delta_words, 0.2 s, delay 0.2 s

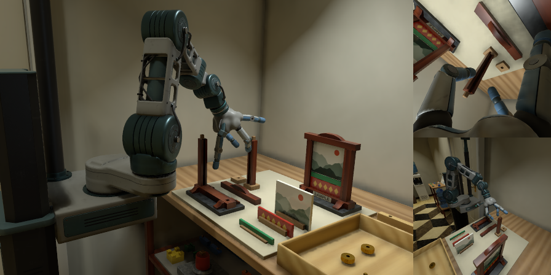R 127 299 1180, 48 82 31, -54 0 84, 44, tips 0 -31 158, 124 0 138, 0 32 157, -124 0 138. Camera 482, 0 22 97, 100 -1 0

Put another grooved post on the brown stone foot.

R right 34 down 27 away 22 tipaway 0 open 1t500499500i500500500m500501499r500500500
